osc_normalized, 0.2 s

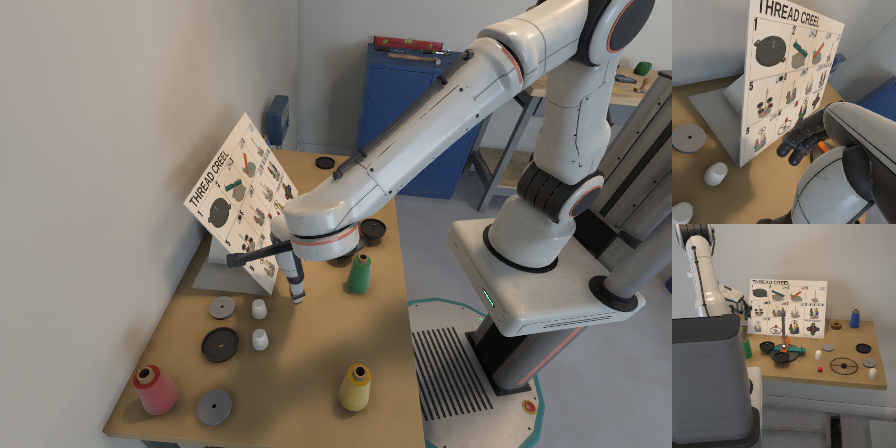R 606 21 133, -3 -1 -100, 13 -99 1, 85, tips 22 13 177, 34 120 178, 9 119 178, -14 57 94, -31 56 85. Base. Camera 634 458 666, -18 -72 -66, -98 18 8

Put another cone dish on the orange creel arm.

[0.300, 0.142, -0.096, 0.002, -0.003, 0.365, -0.25, 0.000, 0.000, 0.000, 0.000, 0.000, 0.000, 0.000, 0.000, 0.000, 0.000, 0.000, 0.000, 0.000, 0.000, 0.000, 0.000, 0.000, 0.000]
